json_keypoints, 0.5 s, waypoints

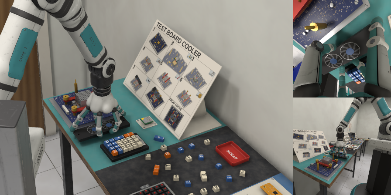R 417 -249 34, 0 1 -100, -85 -53 -1, 59, tips 0 -39 147, 102 -33 138, 21 30 146, -21 30 146, -99 -32 140. Base. Camera -953 -409 1085, 83 1 -56, 3 -100 4
{"arm": {"points": [416.7, -249.8, 153.7, 450.4, -228.3, 33.9, 383.5, -269.7, 33.5], "thumb": [0.0, -38.5, 146.5], "index": [101.9, -33.4, 138.5], "middle": [21.5, 29.9, 146.4], "ring": [-21.3, 29.9, 146.3], "little": [-99.4, -32.3, 140.0]}, "base": [0.0, 0.0, 0.000]}

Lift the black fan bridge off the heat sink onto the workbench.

{"arm": {"points": [416.2, -249.4, 136.6, 443.7, -231.7, 16.7, 389.1, -265.4, 16.4], "thumb": [0.0, -20.7, 140.1], "index": [101.1, -33.0, 139.3], "middle": [17.5, 14.9, 141.4], "ring": [-17.1, 16.0, 141.3], "little": [-95.5, -30.9, 142.4]}, "base": [0.1, 0.0, 0.000]}
